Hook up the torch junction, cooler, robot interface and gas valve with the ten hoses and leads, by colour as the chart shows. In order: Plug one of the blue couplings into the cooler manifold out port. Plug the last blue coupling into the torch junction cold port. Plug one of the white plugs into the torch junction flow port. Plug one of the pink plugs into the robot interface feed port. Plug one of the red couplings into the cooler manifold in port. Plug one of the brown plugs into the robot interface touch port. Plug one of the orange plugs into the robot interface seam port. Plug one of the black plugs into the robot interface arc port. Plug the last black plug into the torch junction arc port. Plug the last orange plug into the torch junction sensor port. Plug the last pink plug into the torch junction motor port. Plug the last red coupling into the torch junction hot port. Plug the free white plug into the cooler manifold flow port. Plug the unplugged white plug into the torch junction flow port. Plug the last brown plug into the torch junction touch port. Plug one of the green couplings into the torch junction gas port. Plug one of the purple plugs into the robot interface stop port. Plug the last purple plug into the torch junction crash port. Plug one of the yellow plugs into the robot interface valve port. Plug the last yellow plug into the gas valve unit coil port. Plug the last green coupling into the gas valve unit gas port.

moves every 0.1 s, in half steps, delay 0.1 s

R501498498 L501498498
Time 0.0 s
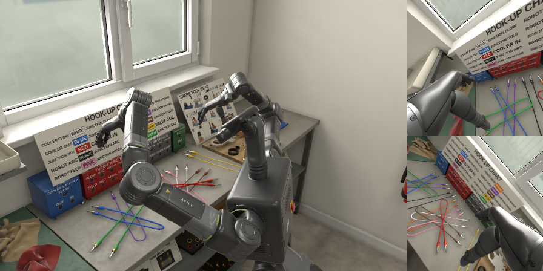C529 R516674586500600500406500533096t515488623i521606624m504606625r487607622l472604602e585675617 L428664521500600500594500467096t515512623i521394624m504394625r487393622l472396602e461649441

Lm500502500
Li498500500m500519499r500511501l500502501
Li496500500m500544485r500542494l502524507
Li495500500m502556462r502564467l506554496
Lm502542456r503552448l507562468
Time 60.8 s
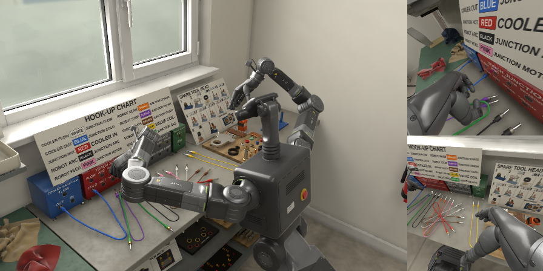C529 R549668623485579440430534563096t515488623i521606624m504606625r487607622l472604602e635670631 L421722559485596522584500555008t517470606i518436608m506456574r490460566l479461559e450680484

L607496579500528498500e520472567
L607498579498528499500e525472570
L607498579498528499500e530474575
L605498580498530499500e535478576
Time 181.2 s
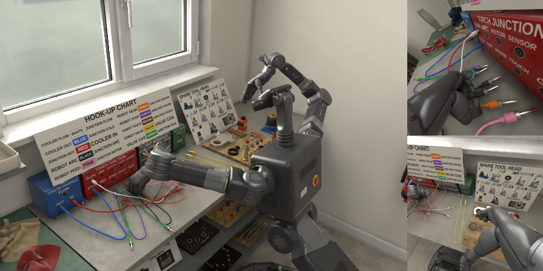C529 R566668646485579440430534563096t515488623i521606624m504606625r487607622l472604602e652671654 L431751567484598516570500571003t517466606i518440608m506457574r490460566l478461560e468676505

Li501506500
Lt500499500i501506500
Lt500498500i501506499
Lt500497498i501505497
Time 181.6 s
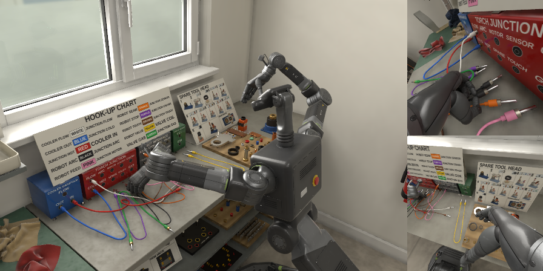C529 R566668646485579440430534563096t515488623i521606624m504606625r487607622l472604602e652671654 L431751567485598516572500569000t518464607i519446609m506457574r490460566l478461560e468676504

L500486498t500495497i501506496m500500499r500500498l500500499
L500470498t500494496i501507495m500500498l501499498
L503442495t500493497m500500497r500500497
L506418492t500492496i501508495l500499498
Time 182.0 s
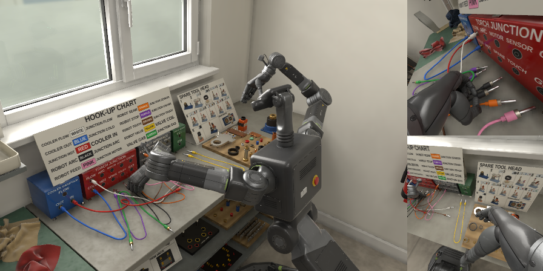C529 R566668646485579440430534563096t515488623i521606624m504606625r487607622l472604602e652671654 L431748567485598516572500570000t518464607i519447609m506457573r490460565l478461559e468675504

L506402490e511450479
L506398490t501491495i502509494m500500498r500499499l500500499
L506410492
L507432494t501490495i502510494r500499499l501500499
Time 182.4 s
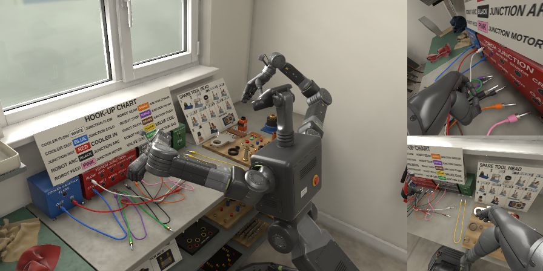C529 R566668646485579440430534563096t515488623i521606624m504606625r487607622l472604602e653670654 L432731566484597516572500570000t518464607i519447609m507457571r490460563l478460557e470666500

L503460495t501489494i502511493m500500499r500500498
Lm500499498r500500497l500500498
Lt501488493i502512492m500500497l500500498
L501498498t501487493m500500497r500499497l500500498
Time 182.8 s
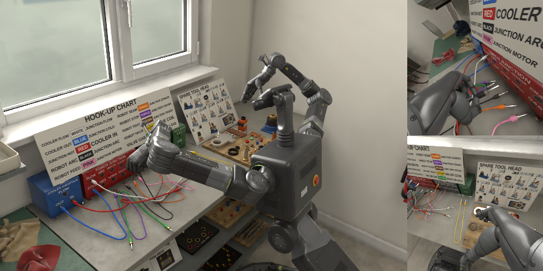C529 R566668646485579440430534563096t515488623i521606624m504606625r487607622l472604602e653670654 L433722565485598516572500569000t518464607i520447609m507456569r490459561l479460555e471663499

Li502513491m500500497l500499498
Lt501486493r499499498l500499498
hold
L500498498m500499498r499499498l500499498
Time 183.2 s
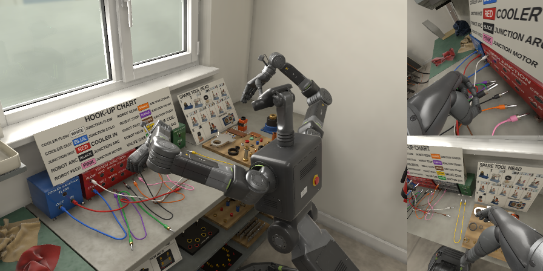C529 R566668646485579440430534563096t515488623i521606624m504606625r487607622l472604602e653670654 L433722565485598516572500570000t518464607i519447609m507456565r490458558l478459553e471663498

hold
hold
hold
hold
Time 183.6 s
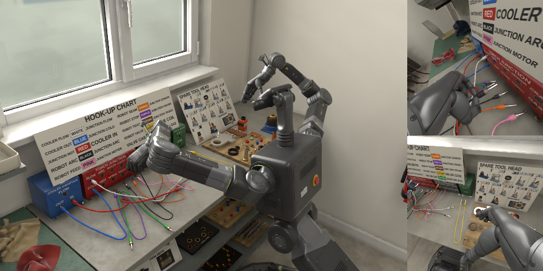C529 R566668646485579440430534563096t515488623i521606624m504606625r487607622l472604602e653670654 L432722565485598516572500570000t518464607i519447609m507455563r489457556l478458551e471663499

hold
hold
B500494500
B499481501
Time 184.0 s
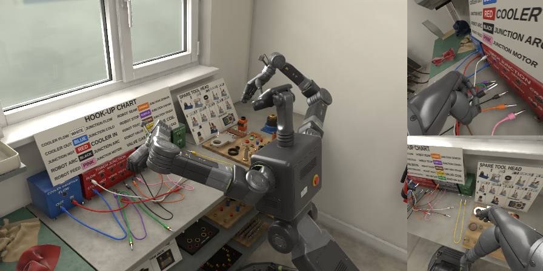C529 R566668646485579440430534563096t515488623i521606624m504606625r487607622l472604602e653670654 L432722565485598516572500570000t518464607i519447609m507455563r489457556l478458551e471663499

B499468501
B499461501
B499462501
B499474501
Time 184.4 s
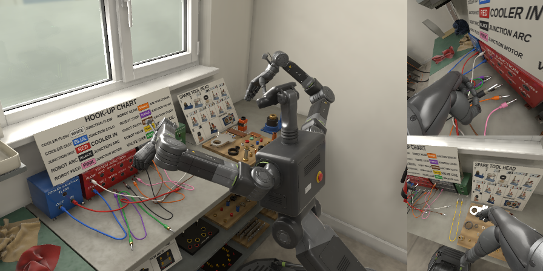C529 R571668652485579441430534563096t515488623i521606624m504606625r487607622l472604602e660671662 L438722571485598516572500570000t518464607i519447609m507455563r489457556l478458551e479662507

L494502491502500500500
hold
hold
hold
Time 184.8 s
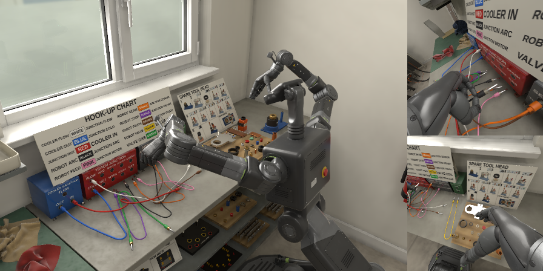C529 R578668659485579440430534563096t515488623i521606624m504606625r487607622l472604602e664670668 L444722578484597516572500570000t518464607i519447609m507455563r489457556l478458551e484663511

L510492508
hold
hold
hold
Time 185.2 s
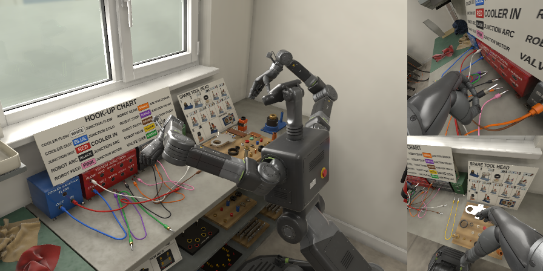C529 R578668660485579440430534563096t515488623i521606624m504606625r487607622l472604602e664670667 L445722578484597516572500570000t518464607i519447609m507455563r489457556l478458551e483663511

hold
hold
L515492501502500501500
L530486505505498505500
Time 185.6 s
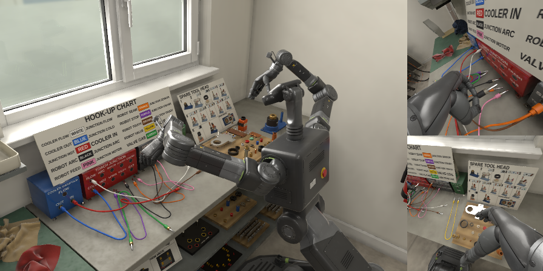C529 R577668659485579440430534563096t515488623i521606624m504606625r487607622l472604602e664670667 L444722578485597516572500570000t518464607i519447609m507455563r489457556l478458551e484663511

L552476510511496510500
L572472518513494513500
L588470532513494513500
L595476551511494512500t502483490i504516488
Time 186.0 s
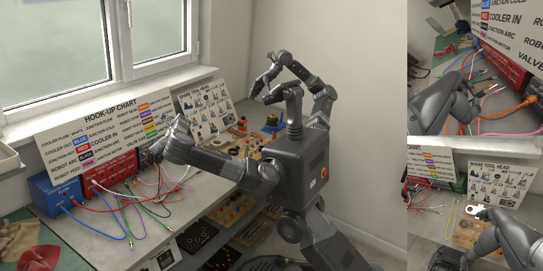C529 R577668659485579440430534563096t515488623i521606624m504606625r487607622l472604602e664670667 L453718580479595522570500571000t518464607i519447609m507455563r489457556l478458551e484660511

L583492571506492507500t502481488i504518486e519480586
L566508585500492500500m500500499e530476606
L536524592491492490500t501486492i503514490r500499499e535490619
L514534593486492483500t502484490i504516488
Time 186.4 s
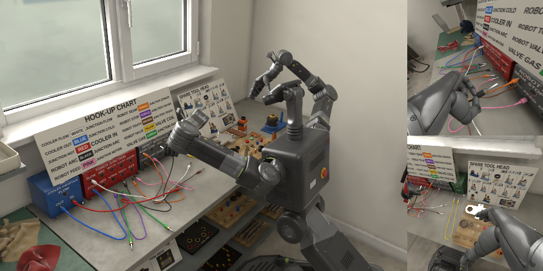C529 R578668659485579440430534563096t515488623i521606624m504606625r487607622l472604602e664670667 L469717593472593525566500575000t518463607i519447609m507455563r489457556l478458551e488656525

L494544586485492479500t502481488i504518486
L481546576485494479500t503479486i505520484
L480542562490496486500t503477483i505522481
L483536549494498493500t504475481i506524479
